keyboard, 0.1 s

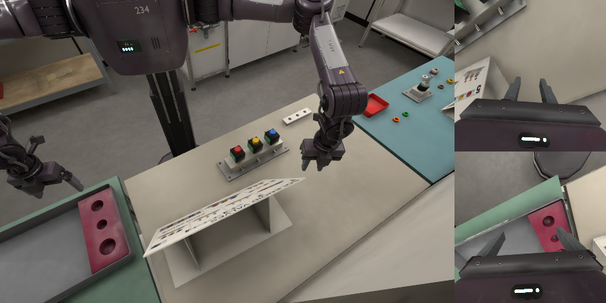R -529 618 302, -1 100 0, 98 0 18, 110. L 266 628 385, 0 100 0, 100 0 -4, 40. Base. Camera 1620, -2 81 58, 100 2 0

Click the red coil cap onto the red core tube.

L> d1
